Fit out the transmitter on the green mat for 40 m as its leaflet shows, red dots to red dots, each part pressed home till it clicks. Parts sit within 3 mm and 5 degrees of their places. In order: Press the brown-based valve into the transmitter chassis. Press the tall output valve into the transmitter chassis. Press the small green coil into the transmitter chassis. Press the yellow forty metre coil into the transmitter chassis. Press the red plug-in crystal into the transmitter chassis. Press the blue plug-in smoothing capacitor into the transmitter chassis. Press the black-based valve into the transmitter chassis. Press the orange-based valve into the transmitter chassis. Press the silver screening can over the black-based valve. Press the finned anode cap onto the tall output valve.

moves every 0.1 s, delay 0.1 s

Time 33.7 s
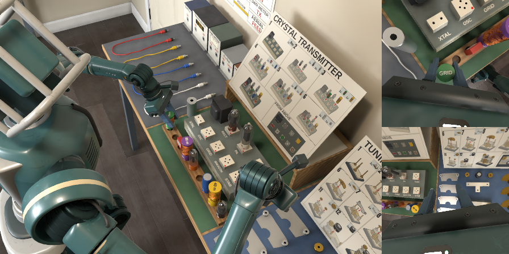C550 R557711371542584535564500423048e501712304 L486756472547587483467500406031e394724513

L502457499500499500500
L511461493500496500500
L521471485500493500500
L531486479500489500500
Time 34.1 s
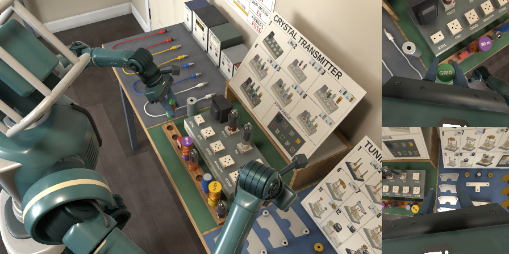C550 R557711371542584535564500423048e501712304 L491741469548587486472500404031e405722513

L538495474500487500500
L540500472500486500500
L540500472500485500500
L540500472500485500500
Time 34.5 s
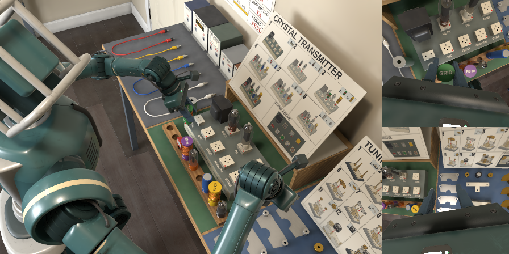C550 R557711370542584535564500423048e501712304 L507740458549587495492499400031e427725502

L540500471500485499500
L540500471500486499500
L536502474500487500500e537486471
L526508481500490500500e524488481
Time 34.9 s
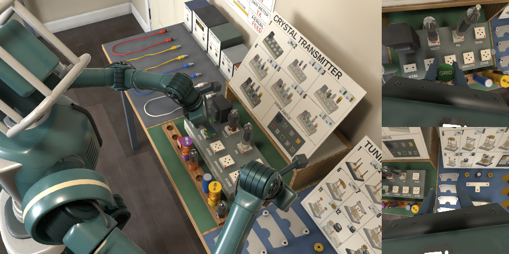C550 R557711370542584535564500423048e501712304 L523740446548587505512499401031e445722488

L515515490500494499500
L506512497
hold
L500501500500500500500
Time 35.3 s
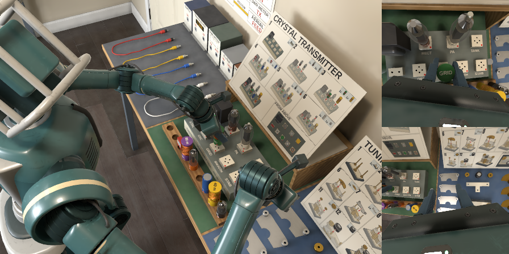C550 R557711371542584535564500423048e501712304 L528744444549587508518499402031e447722485

hold
hold
L499502501
L499504501
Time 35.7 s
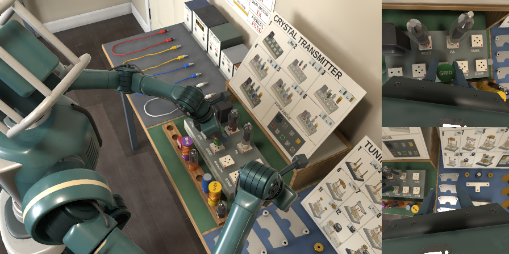C550 R557711370542584535564500423048e501712304 L527744444549587508518499402031e447722485

L499505501
L499505500
L500505500
L500506500
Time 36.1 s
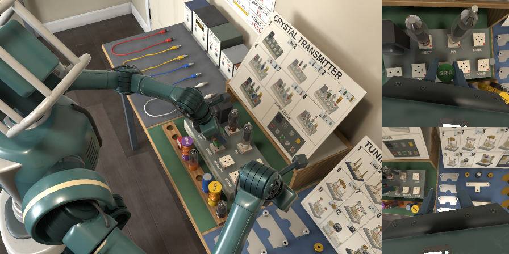C550 R557711371542584535564500423048e501712304 L527747444549587508518499402031e446723485

L500508500
L499510500
L500507500
hold
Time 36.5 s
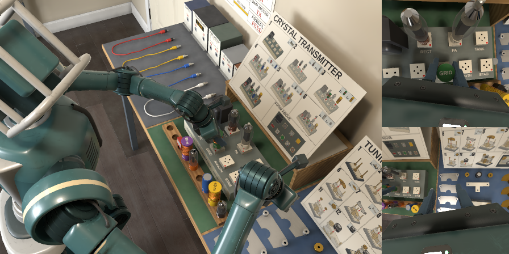C550 R557711370542584535564500423048e501712304 L527750444549587508518499402031e445724486

hold
L500508500
L500515500
L499522500
L499527500
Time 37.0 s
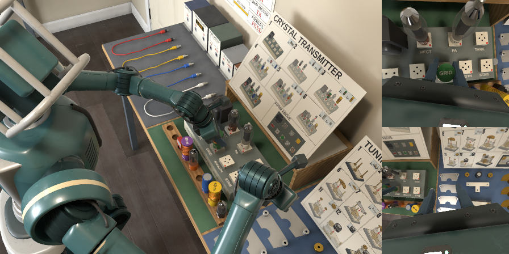C550 R556711370542584535564500423048e500712304 L527750444550586508518499402031e445725486

L499528500
hold
hold
hold
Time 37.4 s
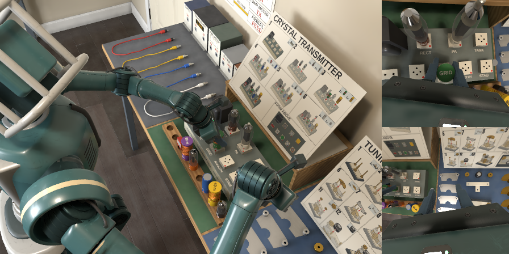C550 R556711370542584535564500423048e500712304 L528750444552585508518499402031e445725486

L498520500
L498512500
L498505499
L498499499
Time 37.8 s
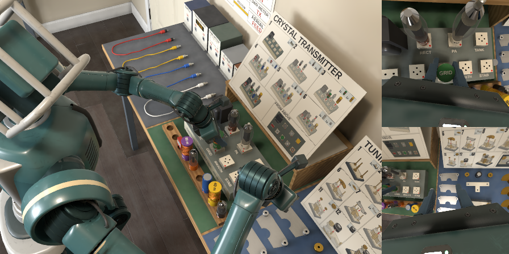C550 R557711370542584535564500423048e501713304 L528750444550586508518499402031e445725486

L499497499
hold
hold
hold
L499497500500500500510
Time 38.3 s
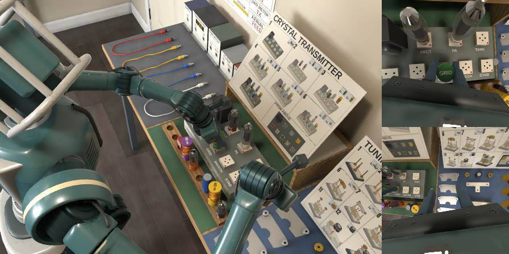C550 R557711371542584535564500423048e501712304 L527750444549587508518499402031e445724486

hold
hold
hold
hold
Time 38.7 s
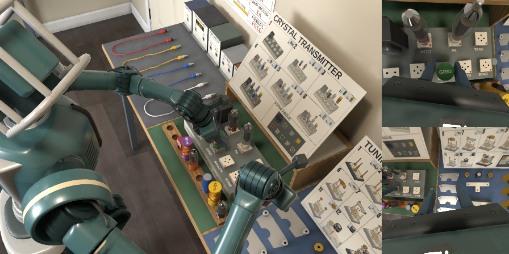C550 R557711371542584535564500423048e501712304 L527749444549587508518499402041e446724486

hold
L500486500
L500471498
L500462491500504500500
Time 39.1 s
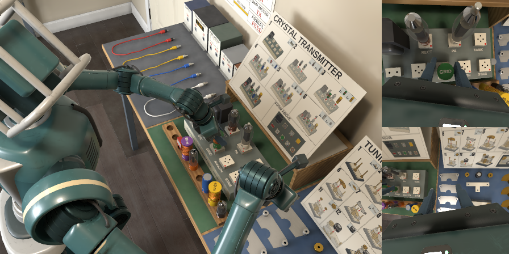C550 R557711371542584535564500423048e501712304 L527743444549587508518499402041e447721486

L499465483500508500509
L498479473500513499500
L497494465500517498500
L496504461500519498500
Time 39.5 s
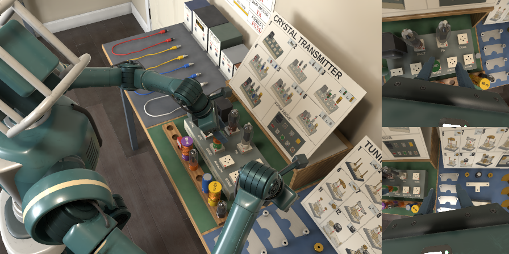C550 R557711370542584535564500423048e501712304 L526734433551586499500499400050e451717483

L496506460499519498500
L496507459499519498500
L496506460499519498500
L496506460500519498500e505505485
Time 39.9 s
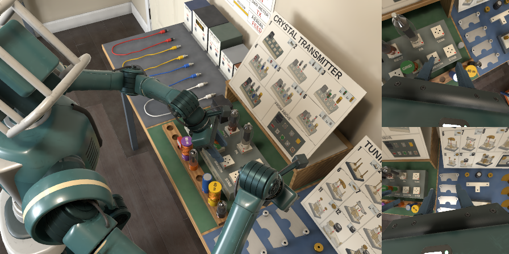C550 R557711370542584535564500423048e501712304 L525736416551585484473499404050e453719479

L496506460500519498500e505505484
L495508460500518499500
L495511464499517499500
L497520474499513499500
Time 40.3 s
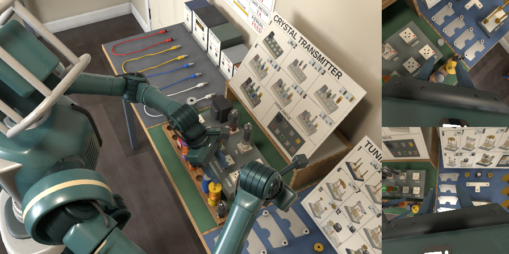C550 R557711370542584535564500423048e501712304 L523740399547583471448500414050e455720472

L498530486500507499500
L499532495
L499528499
L500516501
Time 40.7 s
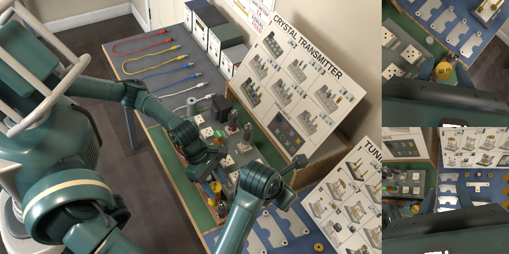C550 R557711371542584535564500423048e501712304 L522752396546583469443500418050e453726470

L500506501
hold
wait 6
L500499500500500500460
L500499500500500500460
